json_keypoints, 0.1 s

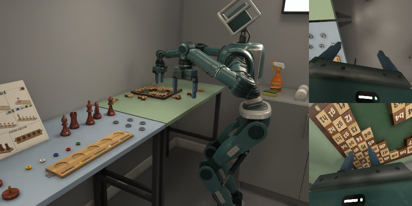R 603 -293 873, 0 -1 -100, 48 88 -1, 43. L 266 438 1013, 0 1 -100, -86 50 0, 110. Base. Camera 22 1690 1373, 28 -91 -31, -95 -30 2
{"right": {"points": [603.0, -291.3, 993.3, 588.3, -320.0, 873.5, 618.7, -265.1, 873.1]}, "left": {"points": [265.6, 437.7, 1132.8, 209.4, 471.2, 1013.1, 321.7, 405.8, 1012.6]}, "base": [0.0, 0.0, 0.000]}

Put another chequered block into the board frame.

{"right": {"points": [597.1, -308.5, 999.3, 578.4, -336.0, 879.5, 616.6, -283.4, 879.1]}, "left": {"points": [265.7, 437.7, 1132.8, 209.4, 471.3, 1013.0, 321.8, 405.9, 1012.5]}, "base": [0.2, 0.0, 0.000]}
